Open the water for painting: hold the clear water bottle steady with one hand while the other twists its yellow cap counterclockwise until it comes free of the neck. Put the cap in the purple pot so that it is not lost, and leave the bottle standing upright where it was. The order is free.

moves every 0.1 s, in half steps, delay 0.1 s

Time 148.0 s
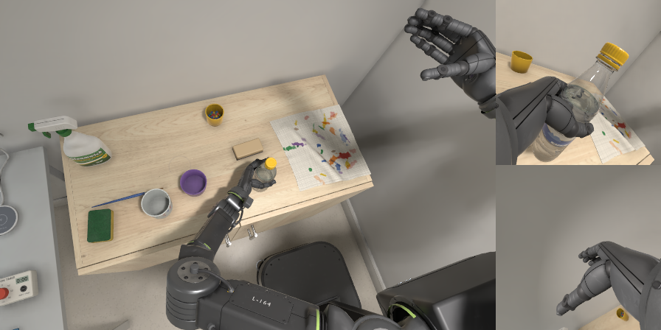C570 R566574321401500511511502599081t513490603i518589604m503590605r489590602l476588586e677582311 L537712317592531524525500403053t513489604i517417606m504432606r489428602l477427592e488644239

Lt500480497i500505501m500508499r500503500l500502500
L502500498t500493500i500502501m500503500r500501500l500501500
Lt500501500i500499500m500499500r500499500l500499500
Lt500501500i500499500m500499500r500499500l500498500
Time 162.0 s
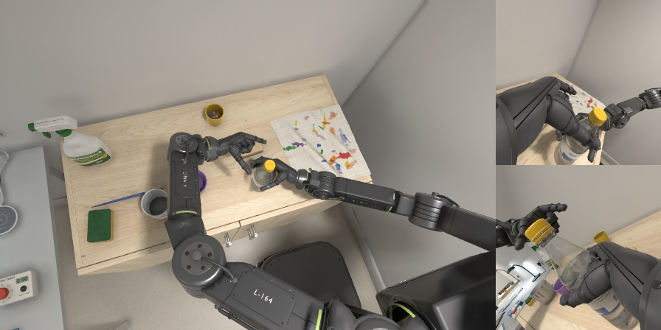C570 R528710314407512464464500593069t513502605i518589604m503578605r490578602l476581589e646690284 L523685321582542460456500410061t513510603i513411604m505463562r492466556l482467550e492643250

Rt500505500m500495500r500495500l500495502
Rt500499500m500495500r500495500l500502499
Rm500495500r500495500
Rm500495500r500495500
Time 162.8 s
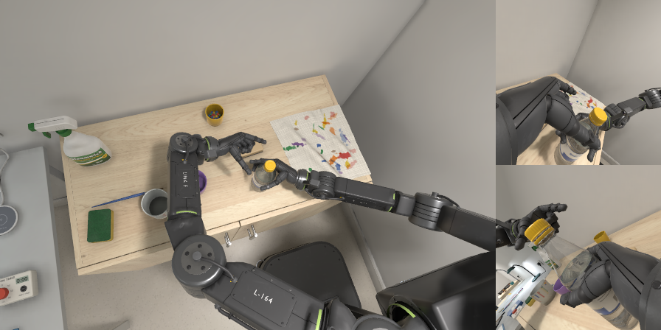C570 R528710314407512464464500593064t513501605i518589604m504566605r490569602l476583588e646690284 L523685321582542460456500410061t513510603i513411604m505463562r492466556l482467550e492643250

Rt500516500i500492502m500497499r500504500l501490504
Rt502538493i499480504m500491497l501488505
Rt505553482i499470503m500485495l500501500
Ri499473502m500481494r500496500l500492502
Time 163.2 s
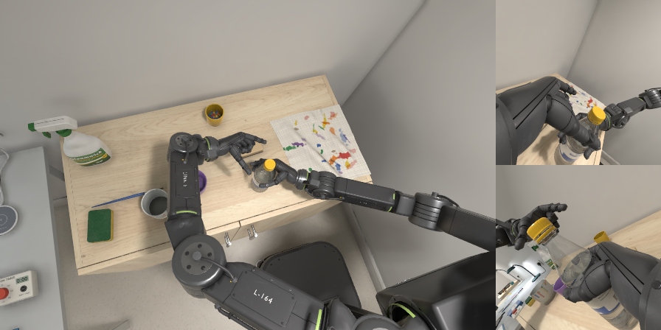C570 R528710314407512464464500593045t514514604i517579607m503565605r490572602l476580590e646690284 L523685321582542460456500410061t513510603i513411604m505463562r492466556l482467550e492643250

Rt503542484i500477501m501481493r500493499l501494502
Ri500480501r500497500l501494502
Rt503543483m501484494r500504500l501495501
Ri500483500
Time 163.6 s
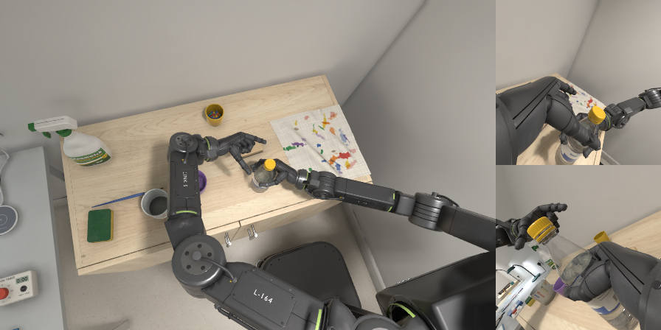C570 R528710314407512464464499593043t515514604i517575607m504563605r490569602l477578591e646690284 L523685321582542460456500410061t513510603i513411604m505463562r492466556l482467550e492643250

hold
Rt501543483r500499500
Ri500486501r500495500 L504498498t500494501i500501500
L511502493t500489501i500507501
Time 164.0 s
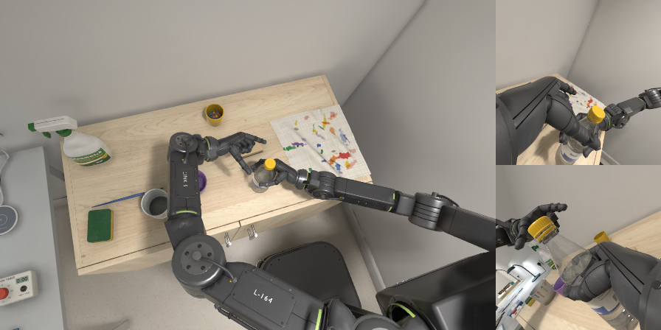C570 R528710314407512464464499593042t515514604i517574607m504564605r490570602l476577591e646690284 L523685321582542460456500410059t513509604i513412604m505463562r492466556l482467550e492643250

Rr500503500 L522506485t500485501i500512501
L533510478502498500500t500491501i500511502
L539510473t500481500i501521501m500500499r500500498l501500499
Rt500543484i501481501r500497500l501496501 L541508473t500497500i500503500m501500500r500500499l501500500
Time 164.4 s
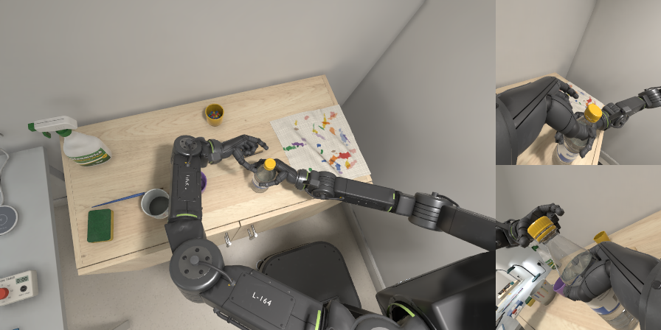C570 R528710314407512464464500593044t515514604i517577607m504563605r490572602l476577591e646690284 L527687318582542461457500410035t513493605i513428606m505463562r492466555l482467550e491643246

Rr500492499 L539506477i500499499
Rr500495500l502496501 L532502484t499506499i499495499m500500501r500500501l500500501
Rr500504500 L525502489
L517500492
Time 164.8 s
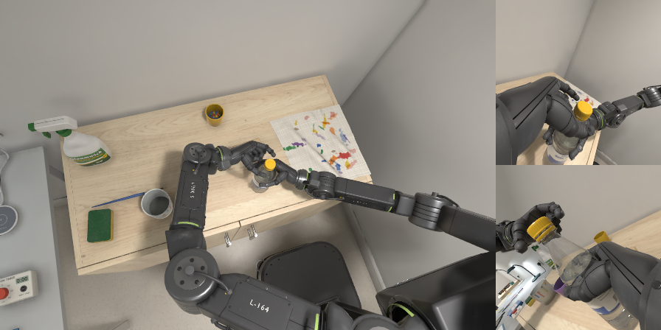C570 R528710314407512464464500593044t515514604i518576607m504563605r490569602l477577591e646690284 L532687315582542461457500410036t513493604i513428605m505463563r492466555l482467550e489643243

hold
Rt499543484i500482501m500485495r500499500l501497501
Rr500495500 Lt500497500i500502500
Lt500494500i500505500
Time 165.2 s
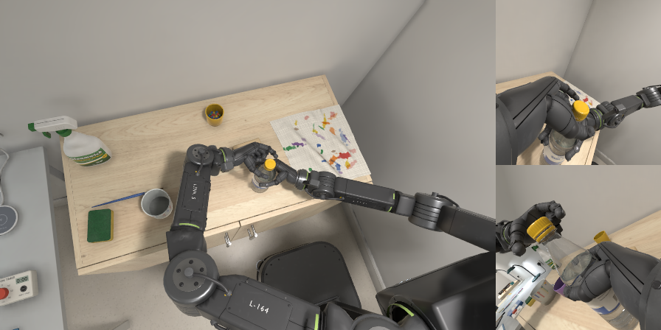C570 R528710314407512464464500593044t513514604i518577607m504564605r490570602l477578591e646690284 L533688315582542461457500410035t512493604i512428605m505463563r492466556l482467550e489643243

Rr500502500 Li500505500
Lt500495500i500505500
Lt500496500i500505500
Lt500496500i500505500
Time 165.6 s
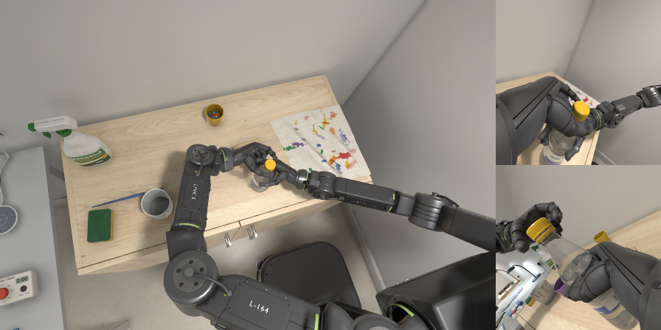C570 R528710314407512464464500593044t513514604i518577607m504564605r490572602l477578591e646690284 L533688315582542461457500410026t512487604i512435605m505463563r492466556l482467550e489643243

Ri500482501r500497500 Lt500496500i500505500
Lt500496500i500505500
Lt500496500i500505500
Rr500503500l501497501 Lt500497500i500505500
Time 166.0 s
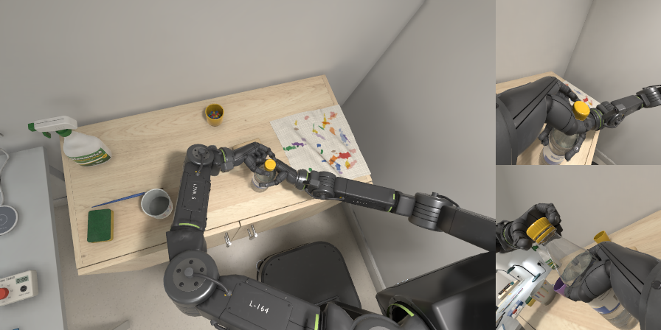C570 R528710314407512464464500593043t513514604i518576607m504564605r490569602l477578591e646690284 L533688315582542461457500410019t513482604i513440606m505463563r492466556l482467550e489643243

Lt500496500i500500499
L502498498
Rr500497500 Lt500501500i500502500
Rr500494500 Lt501486496i502519495m500500499r500500499l500500499
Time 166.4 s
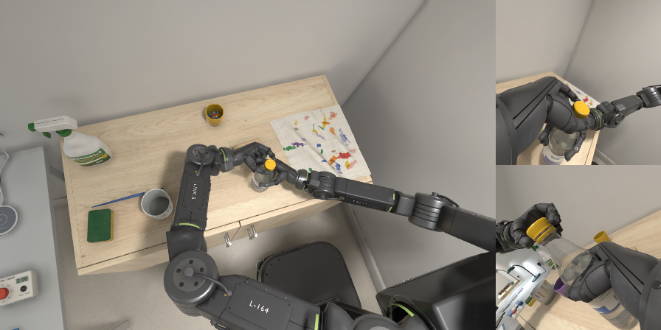C570 R528710314407512464464500593043t513514604i518576607m504564605r490572602l477579590e646690284 L533688315582542461457500410017t513480604i513439605m505463563r492466556l482467550e489643243

Ri500484500r500497500 Lt503469487i505534486m500500497r500500497l500500498
Ri500484501r500503500l500497501 Lt503471489i505530488l501500498
Lt504468486i506532485m500500497l501500498
Lt504464482i506535480m500500497r500500498l501500498
